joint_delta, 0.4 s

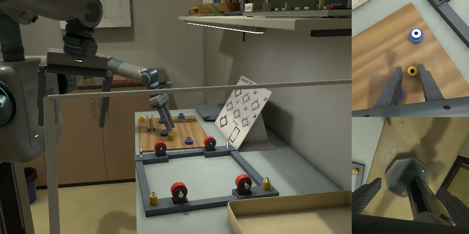R joints 158 42 -132 130 -35 80 -60, 334 -224 356, -21 0 -98, -85 -50 18, 128. L joints 82 102 -94 123 -101 58 15, 427 565 76, 37 -5 -93, -14 -99 0, 36. Torso joints 662. Base. Camera 710 -953 594, -16 94 -29, 99 16 -3

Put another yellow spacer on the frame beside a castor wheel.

L500498501503498501505500 B500500500
